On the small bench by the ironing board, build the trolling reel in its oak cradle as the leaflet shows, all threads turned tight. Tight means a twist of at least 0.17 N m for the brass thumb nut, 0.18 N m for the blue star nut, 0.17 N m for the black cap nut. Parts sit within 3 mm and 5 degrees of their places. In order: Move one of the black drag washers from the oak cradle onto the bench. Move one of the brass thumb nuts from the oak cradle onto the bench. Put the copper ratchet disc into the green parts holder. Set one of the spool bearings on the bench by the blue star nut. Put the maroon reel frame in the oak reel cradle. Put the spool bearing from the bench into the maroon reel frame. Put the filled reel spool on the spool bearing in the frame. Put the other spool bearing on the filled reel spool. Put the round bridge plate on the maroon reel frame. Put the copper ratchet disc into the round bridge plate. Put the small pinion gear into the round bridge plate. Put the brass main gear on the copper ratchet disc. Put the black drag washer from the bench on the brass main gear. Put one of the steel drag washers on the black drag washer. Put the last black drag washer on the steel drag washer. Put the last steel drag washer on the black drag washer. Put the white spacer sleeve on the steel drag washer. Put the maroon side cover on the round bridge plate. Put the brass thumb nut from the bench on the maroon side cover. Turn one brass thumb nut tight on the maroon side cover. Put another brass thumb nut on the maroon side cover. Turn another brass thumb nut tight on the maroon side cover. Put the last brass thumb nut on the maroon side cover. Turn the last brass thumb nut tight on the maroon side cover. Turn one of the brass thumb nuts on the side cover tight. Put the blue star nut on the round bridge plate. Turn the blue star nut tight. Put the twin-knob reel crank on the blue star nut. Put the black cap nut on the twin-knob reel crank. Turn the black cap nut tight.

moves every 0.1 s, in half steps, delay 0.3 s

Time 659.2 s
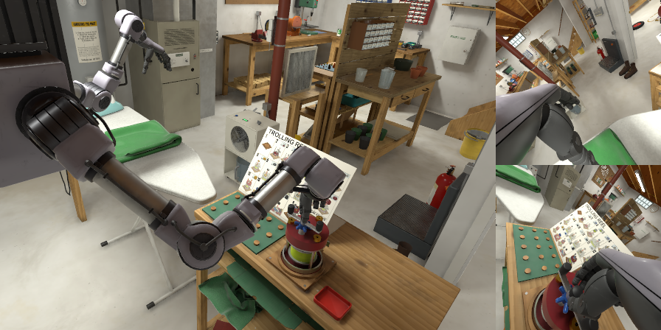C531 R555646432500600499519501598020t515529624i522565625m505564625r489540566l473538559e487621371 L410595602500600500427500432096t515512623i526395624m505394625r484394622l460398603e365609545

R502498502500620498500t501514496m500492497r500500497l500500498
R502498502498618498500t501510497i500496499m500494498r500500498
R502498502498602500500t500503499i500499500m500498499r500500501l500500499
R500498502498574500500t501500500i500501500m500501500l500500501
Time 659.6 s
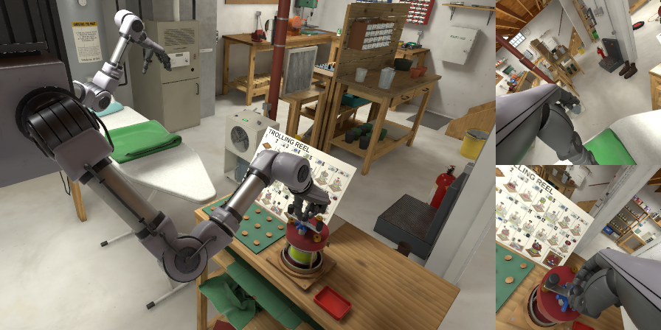C531 R555646432499600501586500551015t515533624i522562624m505563625r489540563l473538556e477631372 L410595602500600500427500432096t515512623i526395624m505394625r484394622l460398603e365609545

R500498500498518500500t500499500
R500500500498460498500i500501500m500501500
R500500498498414498500t500499500
R498500498498390500500
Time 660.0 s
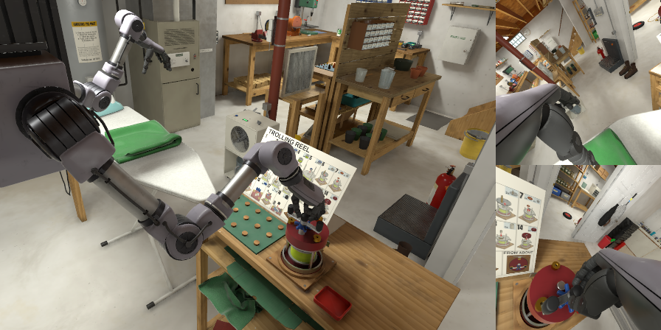C531 R555646432499600501600501491018t515531624i522563624m505565625r489540563l473538556e472638394 L410595602500600500427500432096t515512623i526395624m505394625r484394622l460398603e365609545

R497498496500378500500
R498500498502376502500i500499500
R500500498502378502500
R502496498504382501500i500502501r500500503l500500503
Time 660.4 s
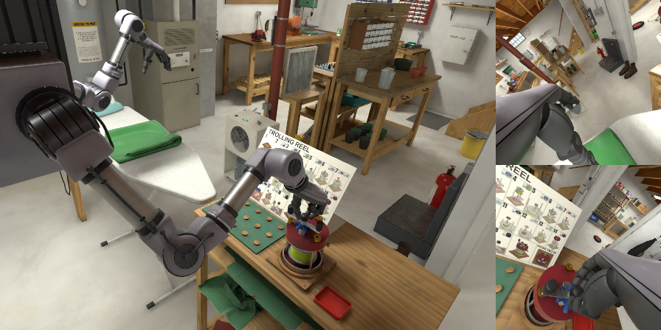C531 R555646432500600499586501551019t516530624i522564624m505565625r489540563l473538556e475635379 L410595602500600500427500432096t515512623i526395624m505394625r484394622l460398603e365609545

R502496498504396501500t500503500i500501501m500498500
R500496500504424501500t500511497i500497499m500495498r500500501l500500501
R498498502502480502500t501517495i499492498m500492497r500500497l500500497
R500500502500540500500l500500497
